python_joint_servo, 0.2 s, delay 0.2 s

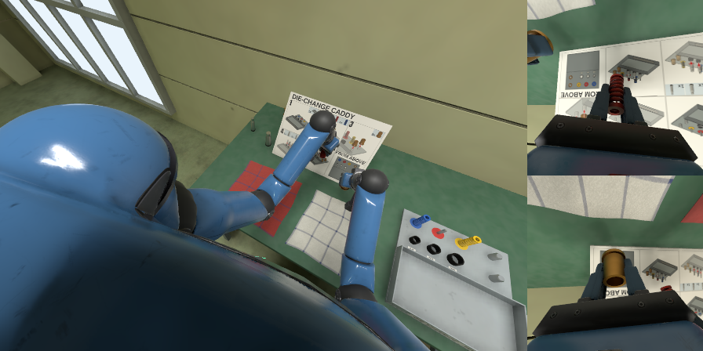R joints -21 16 105 -1 -90 0, 588 -29 113, 49 18 -85, -35 94 -1, 34. L joints -10 28 97 3 -100 -5, 648 103 160, 41 -13 -90, 28 96 0, 24. Torso joints 668. Base. Camera 88 34 760, 45 30 -84, 55 -83 0
right.servo_j([-0.360, 0.277, 1.831, -0.009, -1.562, 0.000])
right.gripper.move(0.034)
left.servo_j([-0.169, 0.483, 1.702, 0.059, -1.738, -0.095])
left.gripper.move(0.024)
torso.move(0.668)
base.move(0.000, 0.000, 0.000)

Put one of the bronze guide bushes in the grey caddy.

right.servo_j([-0.361, 0.280, 1.824, -0.011, -1.561, 0.001])
right.gripper.move(0.000)
left.servo_j([-0.166, 0.485, 1.695, 0.062, -1.735, -0.097])
left.gripper.move(0.000)
base.move(-0.007, -0.018, -0.058)
